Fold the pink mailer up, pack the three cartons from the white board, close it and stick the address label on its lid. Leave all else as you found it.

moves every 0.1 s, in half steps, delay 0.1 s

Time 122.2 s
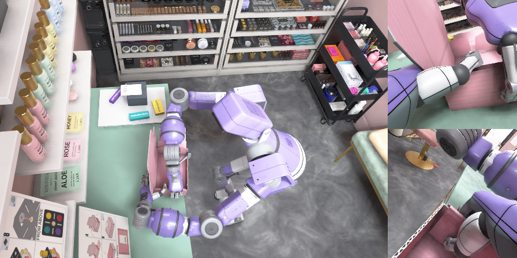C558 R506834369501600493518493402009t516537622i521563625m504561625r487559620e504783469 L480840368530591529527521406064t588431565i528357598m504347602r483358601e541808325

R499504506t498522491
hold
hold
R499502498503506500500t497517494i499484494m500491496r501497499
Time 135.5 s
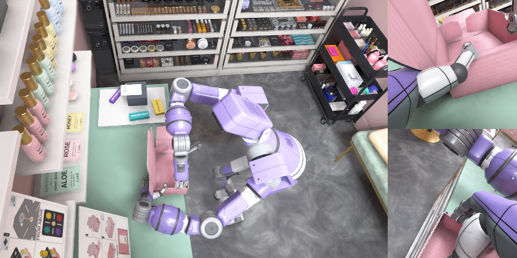C558 R511815382499597524505524403079t515499624i521594626m504594625r487595621e504762467 L478843364524597510523504403057t591425555i528357598m504347602r483357600e540805324

R500512500
R500516500
R500516500
R498518501i500502500
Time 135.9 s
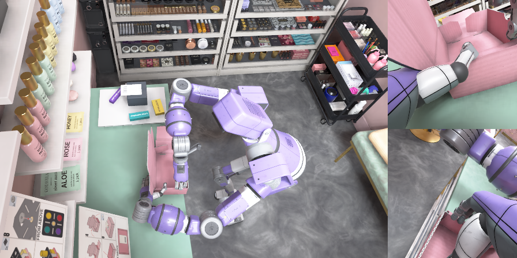C558 R511817381499597523505523403078t515499624i521592626m504593625r487595621e504764467 L478843364524597510522504403057t591425555i528357598m504347602r483357600e540806324

R498518501i501503499m500502500
Ri501504499m500503500
Ri501505499m500504500
hold
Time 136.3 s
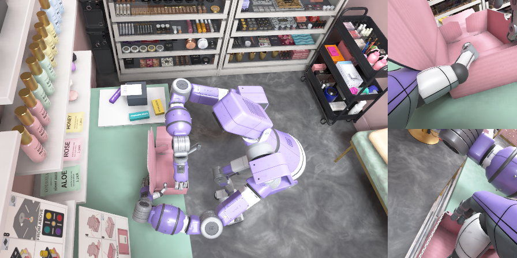C558 R511817381499598522505522402077t515499624i521591625m504592625r487595621e504764468 L478843364524597510522504403058t591425555i528357598m504347602r483357600e540805324

Ri500506500m500505500
Ri500507500
Rm499505501
Ri500507499m499505501
